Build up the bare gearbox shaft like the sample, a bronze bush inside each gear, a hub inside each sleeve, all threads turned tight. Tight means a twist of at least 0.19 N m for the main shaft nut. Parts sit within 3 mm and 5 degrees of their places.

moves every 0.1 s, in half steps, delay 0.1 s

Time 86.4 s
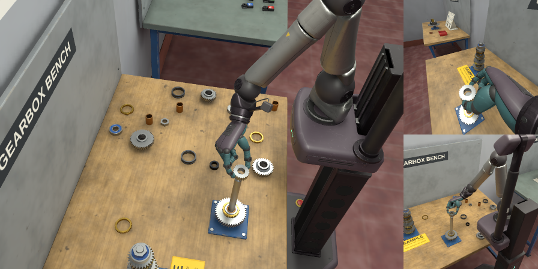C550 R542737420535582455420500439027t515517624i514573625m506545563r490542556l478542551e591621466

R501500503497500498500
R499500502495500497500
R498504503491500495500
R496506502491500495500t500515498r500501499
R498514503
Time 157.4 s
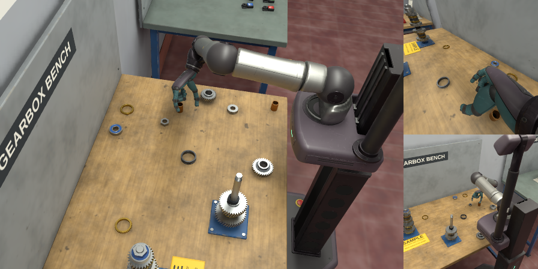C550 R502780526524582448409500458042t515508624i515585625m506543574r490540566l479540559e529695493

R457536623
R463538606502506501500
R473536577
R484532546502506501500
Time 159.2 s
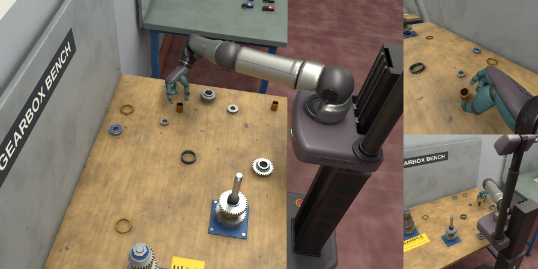C550 R495798548522582447407500462030t515515624i515576625m506543574r490540566l479540559e537713518

R506520485t500504500i500495500
R505512491t500504500i500495500
Rt500504500i500495500
Rt500504500i500495500
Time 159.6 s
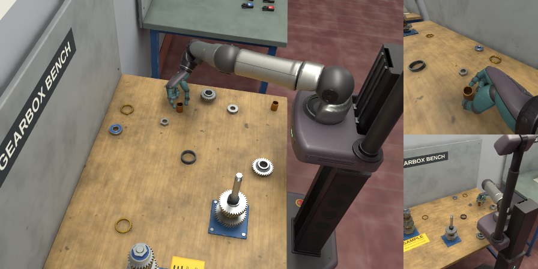C550 R495801546522582447407500462023t515519624i515570625m506543574r490540566l479540559e536715517

Rt500504500i500495500
Rt500504500i500495500
Rt500504500i500495500
Rt500504500i500497500
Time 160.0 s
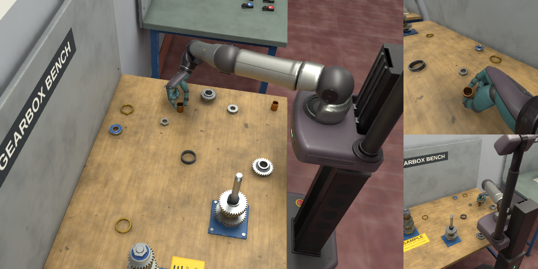C550 R495801546522582447407500462016t515524624i515565626m506543574r490540566l479540559e536715517

Ri500496499
Rt500509498i501490497m500500498r500500498l500500499
Rt501515496i502484495m500500497r500500497l500500497
Rt502517495i503483494m500500497
Rt502518495i503482494m500500497r500500497l501501498
R501490498m500500497r500500497l501501498
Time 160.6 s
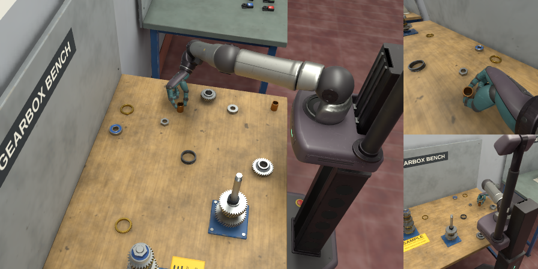C550 R495801546522582447407500462013t515525624i515564625m506544571r490540563l479540557e536715517

R502474497m500500497l501501498
R505456487500498500500m500500497r500500497l500500498
R512444468e476460453
R521434441500496500500m500500497r500501497l500500498e468444428
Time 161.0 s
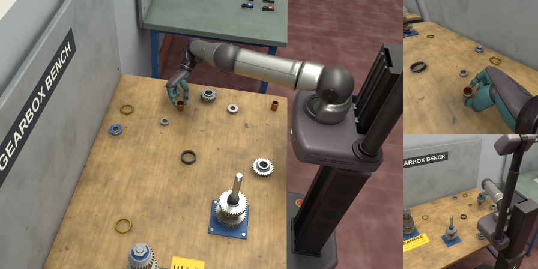C550 R496798546522582447407500462013t515525624i515563625m506544568r490540560l479541554e535713516

R529426412500496500500
R535420393500494500500m500500497r500501498l500501498
R542420383
R545422378498494499500
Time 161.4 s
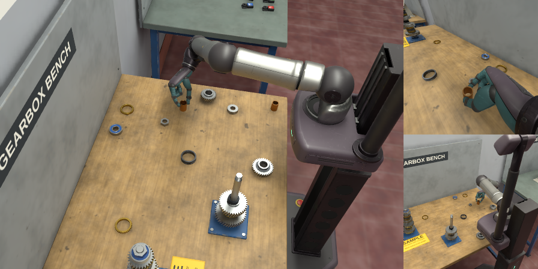C550 R499787534522582448408500461013t515525624i515563625m506544565r490541558l478541552e530702502

R545422378m500501499r500501499
R543424377498494499500e512400398
R543424377498494499500e523396402
R546424376498494499500r500501499l500500499
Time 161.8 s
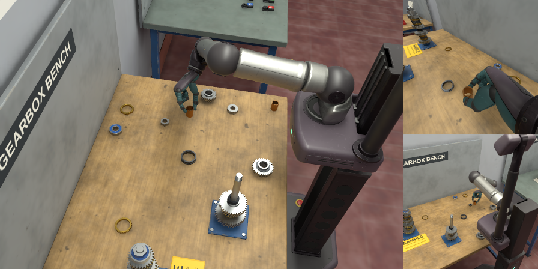C550 R506775515523582448409500459013t515525624i515563625m506545563r490542557l478542552e529687483

R546424376498494499500
R547424377500494500500
R546424379500492500500
R549420382498492499500e569416399
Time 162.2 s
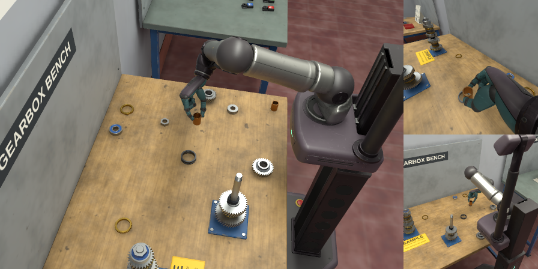C550 R512763495525582449410500456014t515525624i515563625m506545563r490542556l478542551e535671467

R549418385498490499500e579418403
R553416387498488499500e592418408
R557418388498486499500e602418414
R558424386498486499500
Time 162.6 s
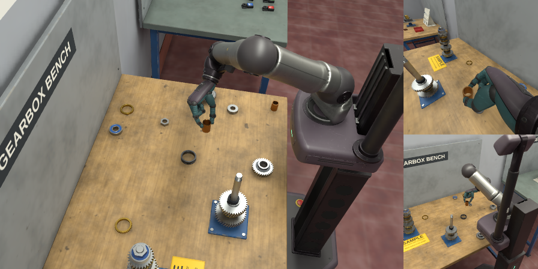C550 R520750476527582450412500452014t515525624i515563625m506545563r490542556l478542551e547657450

R559434381498488499500
R556444375500490500500
R555450372500490500500e640438444
R554456369500492500500e644446453
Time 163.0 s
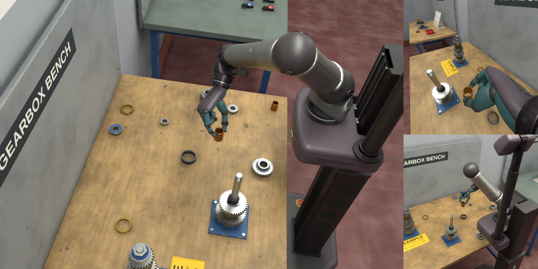C550 R529739456531582452416500446014t515525624i515563625m506545563r490542556l478542551e566644438

R552460368498492499500e644452465
R550466372498492499500e636460478
R547474381e621468488
R539486402498494499500
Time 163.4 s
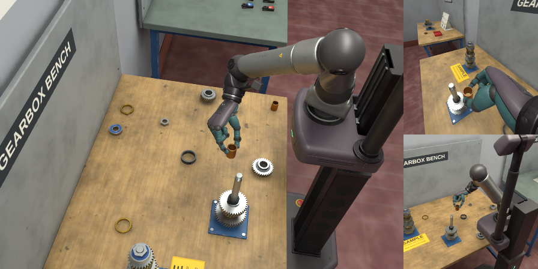C550 R537733435533582454419500442014t515525624i515563625m506545563r490542556l478542551e589636431

R528500429
R517506456
hold
hold
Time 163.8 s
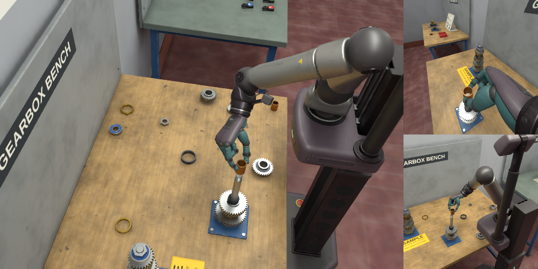C550 R542732421535582454420500440014t515525624i515563625m506545563r490542556l478542551e601634430

hold
R503500502
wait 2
R499506502501500503500
R496514502
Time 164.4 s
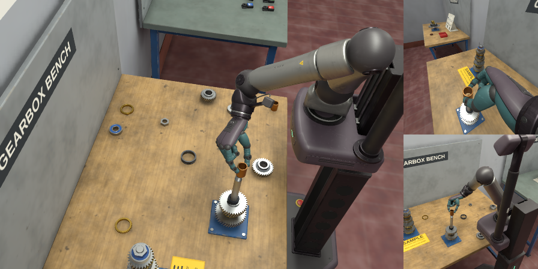C550 R543732420535582454420500440014t515525624i515563625m506545563r490542556l478542551e601634430

R496522502
R498526503
R501532503
R501540503
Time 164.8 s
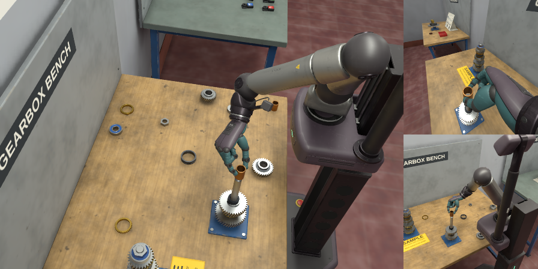C550 R542736420534582454420500440014t515525624i515563625m506545563r490542556l478542551e599636428

R503556502e457542463
R502570501e447554457
R502588501e434572451
R501600503e425582453
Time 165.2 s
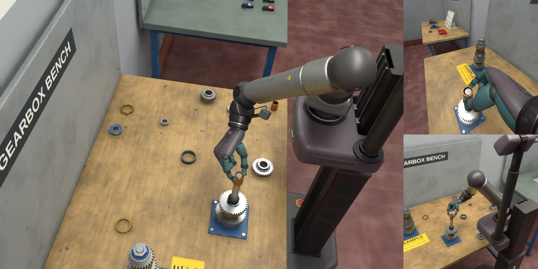C550 R542745420534582454420500440014t515525624i515563625m506545563r490542556l478542551e592641423

R501600503e427584459
R502592504e436578467
R502570504e453562477
R503550502
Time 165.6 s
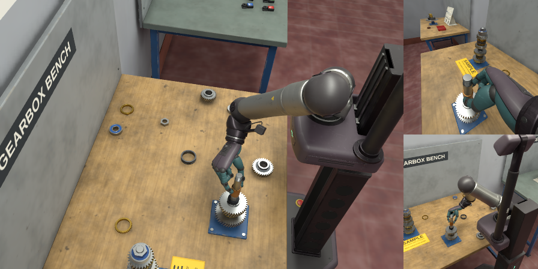C550 R542761420534582454420500440014t515525624i515563625m506545563r490542556l478542551e581654416

R502528501
hold
hold
hold
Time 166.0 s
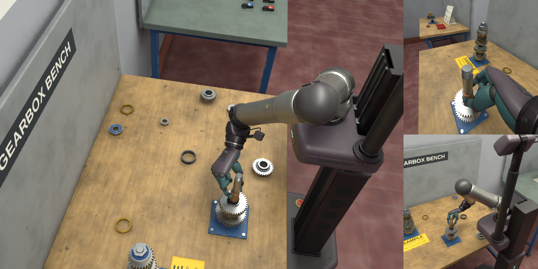C550 R542766420534582454420500440014t515525624i515563625m506545563r490542556l478542551e576660414

R503502502t501514497i502487496
R501500503t500505499i500496499
R496484511t500499500i500501500
R488466521t500497500i500503500
R479444532t500495500i500505500
R477436542500498500500t500483500i500518500m500499505r500500503l501499504e504460525
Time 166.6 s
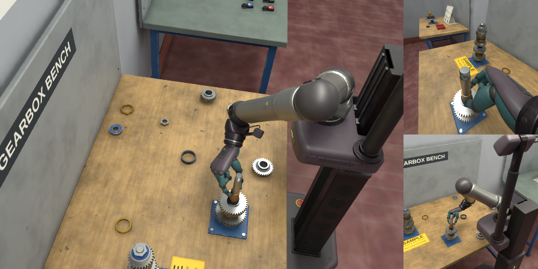C550 R541763421534582454420500440017t515523624i515566625m506545563r490542556l478542551e576659415

R488448556502494501500t500474500i500528500m500499506r500499503l500499503e489474526
R505470570502488501500i500526500m500500507r500498507l501498506e470496524
R527498588502484501500m500500506r500499504l500499503e443518526
R544522603500480500500m500500505e417540530
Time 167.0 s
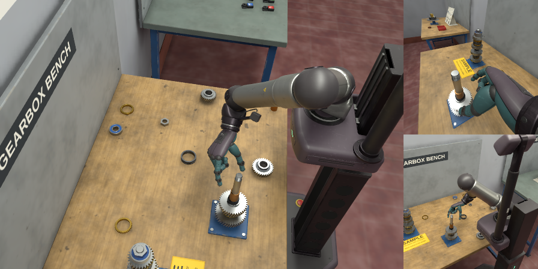C550 R539756430535583456422500437056t515498625i515595626m506544570r490541561l478540555e575654420

R556538610500478500500r500500502l500500502e401558534
R562550611500476500500e392574541
R564558608502472501500m500500501r500500502e393568560
R564566603502468501500r500500502l501500502e396564573
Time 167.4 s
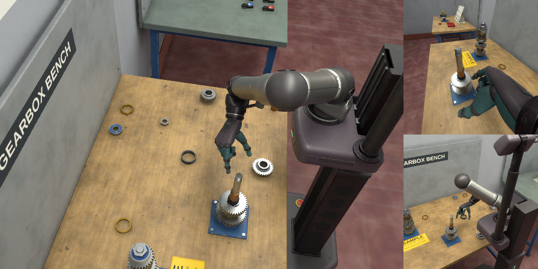C550 R548762448540583461431500428059t515496624i515597626m506544574r490541564l478539558e561662425

R562574595502464501500
R561584590501462503500
R560590582501464503500r500499501
R560592580502468504500
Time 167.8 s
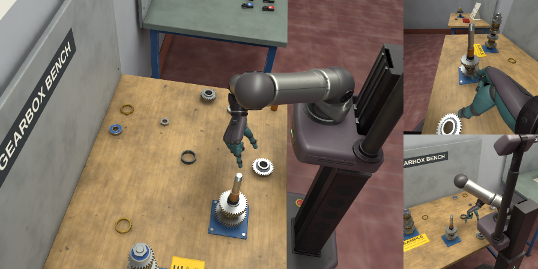C550 R558774463546584470446500416059t515496624i515597626m506544574r490541565l479539560e544674437

R557588569502474501500e449606547
R553582555502480501500e462598536
R543566533502486501500e477572523
R532548517e487550513
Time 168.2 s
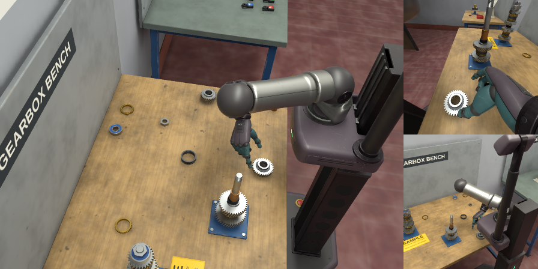C550 R567789474549584478459500409059t515496624i515597626m506544574r490540566l479539560e535691445

R518526506502496501500
hold
R503502502500498500500
hold
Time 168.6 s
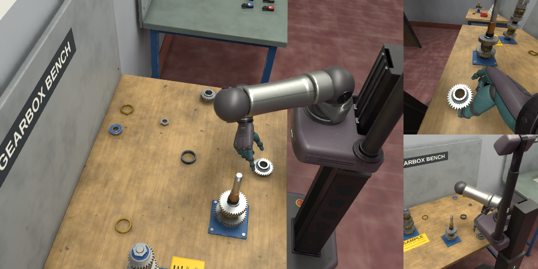C550 R569793475549585479461500408059t515496624i515597626m506544574r490540566l479539560e533698447

hold
hold
R502500501
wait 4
R502500504
hold
hold
hold
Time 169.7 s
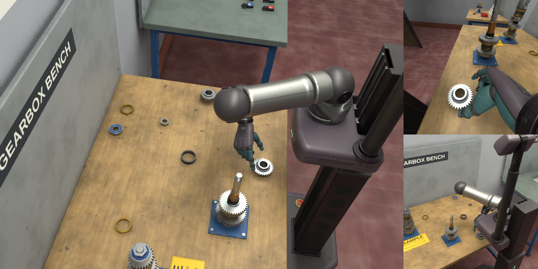C550 R569794475549585480461500408059t515496624i515597626m506544574r490540566l479539560e533698447

R502500501
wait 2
R516524496
R529548490
R538562487
R535558488
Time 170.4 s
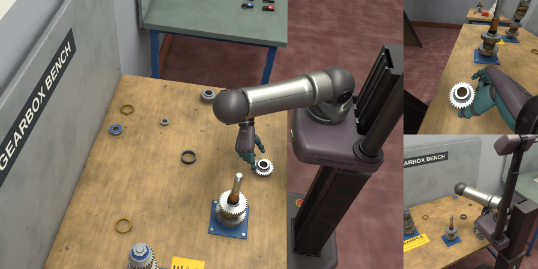C550 R572798474549585480461500408059t515496624i515597626m506544574r490540566l479539560e533700448

R526538492
hold
R507506500
hold
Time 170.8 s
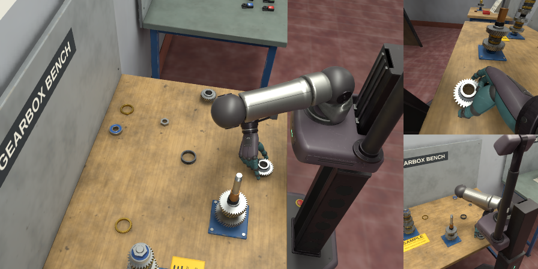C550 R575804473549585480461500408059t515496624i515597626m506544574r490540566l479539560e532706449

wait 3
Rt500512500i500489500
hold
Rt500512500i500490500
Rt500506500i500497500
Rt500519500i501484500m500500498r500501498l500500498
Rt501532498i502471498m500500497r500500497
Rt502536497i503467497m500500497l501500497
